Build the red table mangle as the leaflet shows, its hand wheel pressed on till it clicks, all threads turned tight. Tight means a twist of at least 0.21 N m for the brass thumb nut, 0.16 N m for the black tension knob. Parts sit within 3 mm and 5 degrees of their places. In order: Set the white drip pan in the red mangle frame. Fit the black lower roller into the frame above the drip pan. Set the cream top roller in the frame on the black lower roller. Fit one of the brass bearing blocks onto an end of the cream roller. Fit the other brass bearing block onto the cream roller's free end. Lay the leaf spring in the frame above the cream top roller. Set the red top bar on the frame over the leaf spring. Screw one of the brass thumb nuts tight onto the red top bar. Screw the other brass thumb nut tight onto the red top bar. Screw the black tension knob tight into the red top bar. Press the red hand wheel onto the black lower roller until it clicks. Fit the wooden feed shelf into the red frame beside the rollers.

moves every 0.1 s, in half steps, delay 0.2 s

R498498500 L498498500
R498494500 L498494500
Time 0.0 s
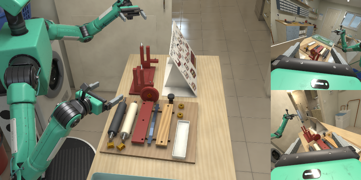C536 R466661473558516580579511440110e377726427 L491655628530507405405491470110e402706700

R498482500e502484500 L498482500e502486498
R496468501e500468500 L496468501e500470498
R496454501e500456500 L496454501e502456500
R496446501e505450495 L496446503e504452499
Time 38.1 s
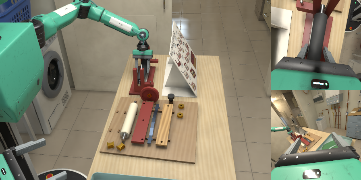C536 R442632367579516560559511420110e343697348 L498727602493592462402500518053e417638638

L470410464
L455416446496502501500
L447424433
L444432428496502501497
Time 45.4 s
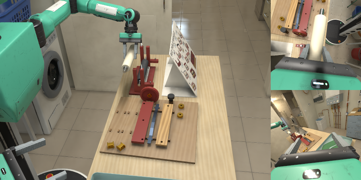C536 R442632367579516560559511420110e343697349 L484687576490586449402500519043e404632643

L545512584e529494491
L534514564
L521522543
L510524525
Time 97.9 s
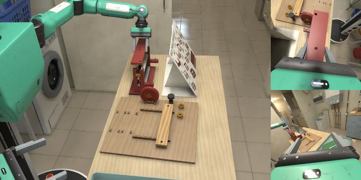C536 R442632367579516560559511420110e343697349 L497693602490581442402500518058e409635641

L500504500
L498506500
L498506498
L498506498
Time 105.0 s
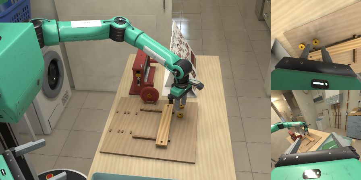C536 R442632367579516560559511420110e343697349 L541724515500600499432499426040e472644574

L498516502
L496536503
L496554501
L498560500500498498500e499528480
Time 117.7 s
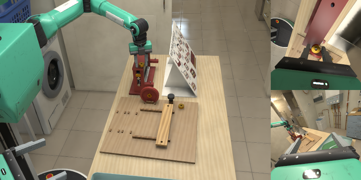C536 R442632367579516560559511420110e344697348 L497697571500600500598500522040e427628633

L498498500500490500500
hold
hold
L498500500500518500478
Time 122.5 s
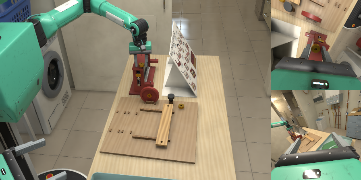C536 R442632367579516560559511420110e344697349 L497697571500600500400500493040e427629633

L496500499500388500500
L496498501500388500500e505496495
L498498500500386500500
L498498500500388500500
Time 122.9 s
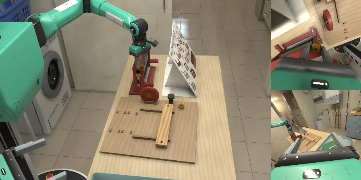C536 R442632367579516560559511420110e343697349 L496697571500600500437500423040e427629633

L498500500500388500500
L498498500500388500500e504498497
L498498498500388498500
L498498498500388498500
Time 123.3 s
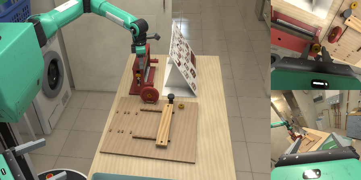C536 R442632367579516560559511420110e344697348 L497697571500600500513500401040e427629633

L498498500500388500500
L500498500500386500500e507496495
L500498500500388500500
L498498500500388500500
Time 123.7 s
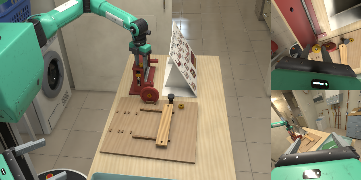C536 R442632367579516560559511420110e344697348 L497697571501600500581499441040e427629633

L498498500500392500500
L498498500500414500500e504496497
L498498500500444500500
L498498500500474500500
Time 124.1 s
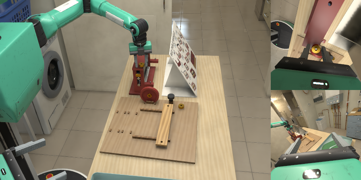C536 R442632367579516560559511420110e344697349 L497697571501600500599499516040e427629633

L498500500500492500500
hold
hold
L498498500500518500478
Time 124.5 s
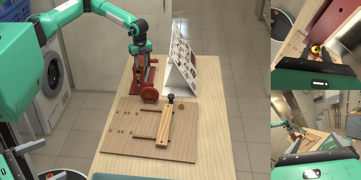C536 R442632367579516560559511420110e343697349 L497697571500600500594500533040e427628632

L498498500500538500500
L496498501500568500500
L496498501500594500500
L496498501500608500500e500496500
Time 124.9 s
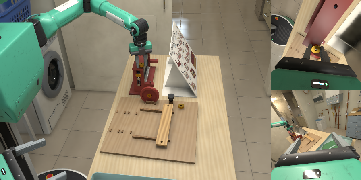C536 R442632367579516560559511420110e343697349 L497697571500600500599500515029e427628632

L496498501500610500500
L496498501500610500500
L494498501500610500500
L494498501500610500500
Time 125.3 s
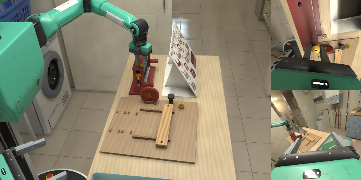C536 R442632367579516560559511420110e343697349 L497697571501600500581500442029e427628633

L494498501500610500500e502494498
L494498501500610500500
L494498503500610500500
L494498503500610500500
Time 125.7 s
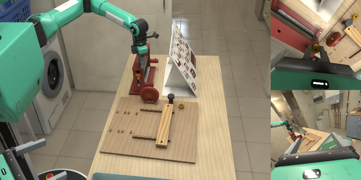C536 R442632367579516560559511420110e343697349 L497697571501600500515500401029e427628633

L494498503500610500500
L494498503502608500500e504498497
L494498503502610500500
L497498505502610502500
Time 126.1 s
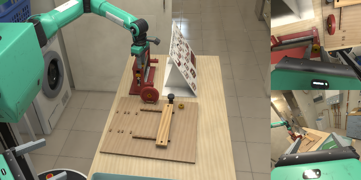C536 R442632367579516560559511420110e344697349 L497697571501600500432500426029e427629633

L497498505502610502500e504496497
L497498505500610500500
L497498505500610500500
L497498505502610500500
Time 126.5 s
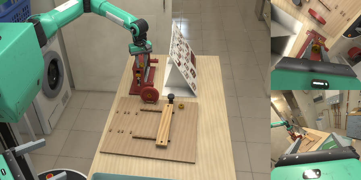C536 R442632367579516560559511420110e343697349 L497697571501600500401501487029e427628633

L497498505502610500500e504496497
L499498504500610500500
L498498502500610500500
L498498502502610500500
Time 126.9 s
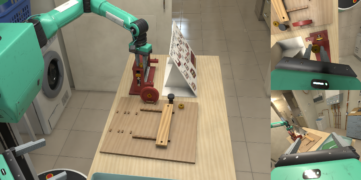C536 R442632367579516560559511420110e344697348 L497698571501600500422501562029e427628633

L498498502502610500500e504494497
L498498502500610500500
L498498502500606500500
L498498502502582500500
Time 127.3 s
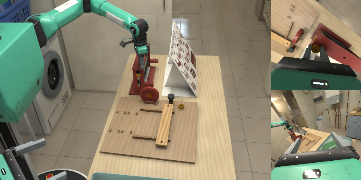C536 R442632367579516560559511420110e344697348 L497698571501600500489501599029e427628633

L498498502502552500511
L498498502500510500500
L498498500500472500500
L498498500500434500500
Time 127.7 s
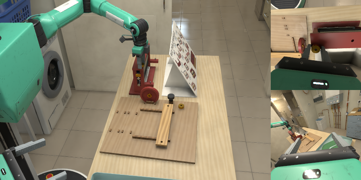C536 R442632367579516560559511420110e344697348 L497698571500600500538500593040e427628633

L498498500502406500500e504494497
L498498502500390500500
L498498500500388500500
L498498500500386500500
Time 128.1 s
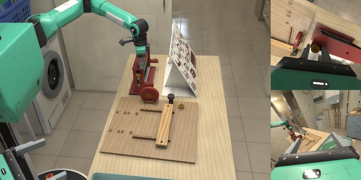C536 R442632367579516560559511420110e344697348 L497698571500600500488500599040e427628633

L496500501500388500500e504498497
L496500501500388498500
L496498501500388498500
L496498501500388500500
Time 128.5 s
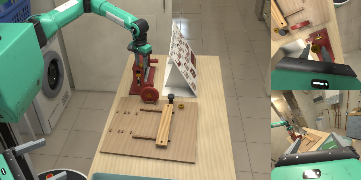C536 R442632367579516560559511420110e344697348 L497698571500600500419500559040e427628632

L498498502500388500500e504496497
L498498500500386500500
L498498500500386498500
L496500501500388500500
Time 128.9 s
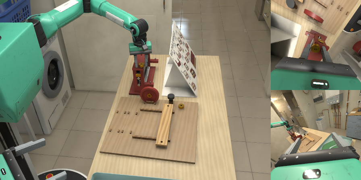C536 R442632367579516560559511420110e344697349 L497697571500600500404500472040e427628633

L498498500500388500500e500496500
L498498500500388500500
L498496498500388498500
L498498498500388500500
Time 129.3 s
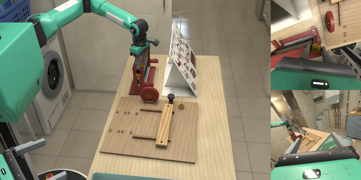C536 R442632367579516560559511420110e344697349 L497698572500600500446500416040e427628633

L498500500500388500500e504496497
L498498500500388500500
L498498498500388500500
L498498498500388500500
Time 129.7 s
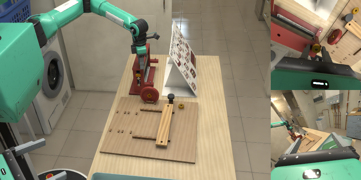C536 R442632367579516560559511420110e344697348 L497698571500600500524500403040e427628633

L500498500500386500500
L500498500500386500500e504494497
L498498500500388500500
L498498500500388500500
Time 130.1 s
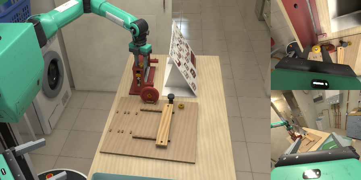C536 R442632367579516560559511420110e344697348 L497698571500600500592500461040e427628633

L498498500500392500500
L498500500500416500500
L498498500500446500500
L498498500500472500500
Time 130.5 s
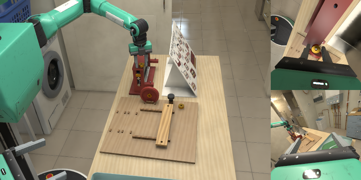C536 R442632367579516560559511420110e344697348 L497697571500600500596500527040e427629633

hold
hold
hold
L498498500500518500478
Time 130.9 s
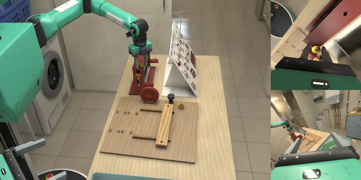C536 R442632367579516560559511420110e344697348 L497698571500600500590500544040e427629633

L498498500500540500500e504492497
L496498501500570500500
L496498501500596500500
L496498501500610500500
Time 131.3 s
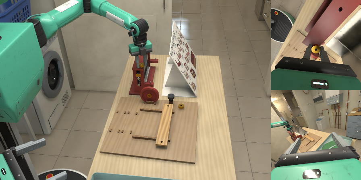C536 R442632367579516560559511420110e344697348 L497698571500600500597500526029e427628633

L496498501500614500500
L496498501500614500500e500496500
L496498501500614500500
L496498501500614500500
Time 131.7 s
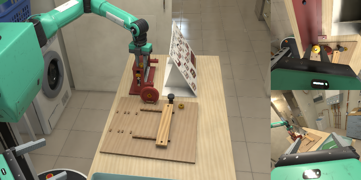C536 R442632367579516560559511420110e343697349 L497698571500600500586500450028e427629633

L494498501500614500500
L494498501500614500500e500498500
L494498503500614500500
L494498503500614500500
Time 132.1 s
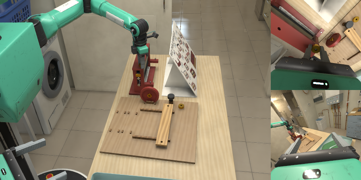C536 R442632367579516560559511420110e344697349 L497698571500600500521500402028e427629633

L496498503500614500500e500498500
L496498503500614500500
L496498503500614500500
L496498503500612500500
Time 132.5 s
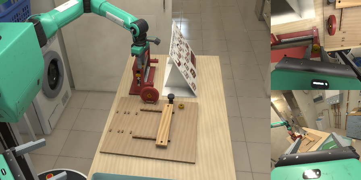C536 R442632367579516560559511420110e343697349 L497698571501600500442500418028e427628633

L496498503502614500500e504498497
L497498505502614500500
L497498505500614500500
L497498505500614500500e505496495
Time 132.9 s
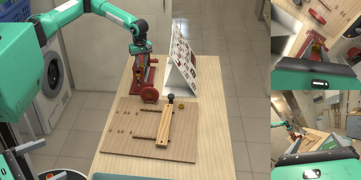C536 R442632367579516560559511420110e344697349 L497698571500600500401500486028e427629633

L498498502500614500500
L498498502500614500500
L498498502500614500500
L498498502500614500500e504498497
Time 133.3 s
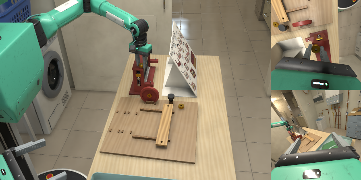C536 R442632367579516560559511420110e344697348 L497698571500600500423501564028e427628633

L498498502500614500500
L498498502500614500500
L498498502500608500500
L498498502500584500500e504498497
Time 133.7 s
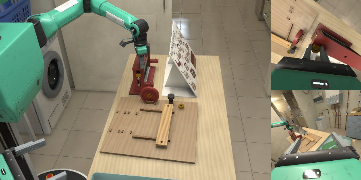C536 R442632367579516560559511420110e344697348 L497698571500600500494500600028e427628632

L498498502500552500512
L498498502500512500500
L498498502500474500500
L498498500500434500500
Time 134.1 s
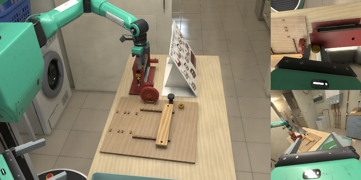C536 R442632367579516560559511420110e344697349 L497698571500600500545500590040e427628632

L498498500500406500500e504498497
L498498500500392500500
L498498500500390500500
L496500501500390500500e500498500
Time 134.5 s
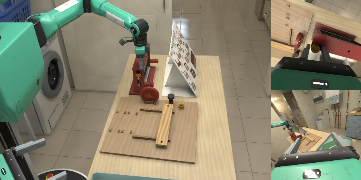C536 R442632367579516560559511420110e344697349 L497698571500600500495500600040e427629633

L496500503500390500500
L498498500500390498500
L498498500500390498500
L498498500500390500500e504498497
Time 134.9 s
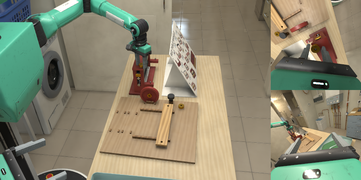C536 R442632367579516560559511420110e343697349 L497698572500600500425500566040e427628633

L496498501500390500500
L498498500500392500500
L496498501500390500500e500498500
L496500501500390500500
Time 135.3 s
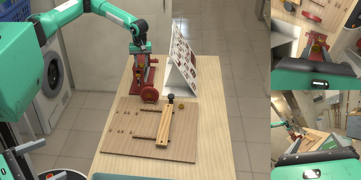C536 R442632367579516560559511420110e343697349 L497698571500600500402500483040e427629633

L498498500500390500500
L498498500500390500500
L498498500500390500500e500496500
L498498498500390498500
